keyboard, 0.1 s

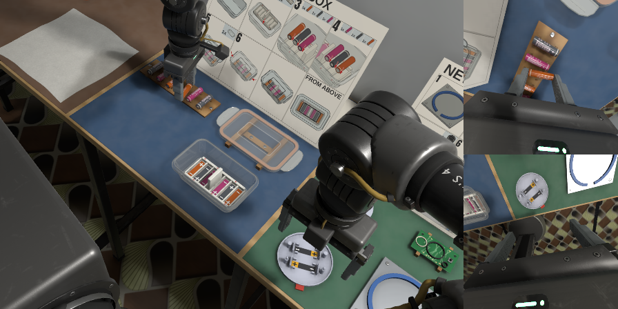R 187 644 300, 0 100 0, 77 0 -64, 110. L -45 788 767, 0 100 0, -41 0 -91, 49. Camera 825, 7 81 59, 100 -9 0

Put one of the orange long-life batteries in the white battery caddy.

L> d2 r16 s6 x10
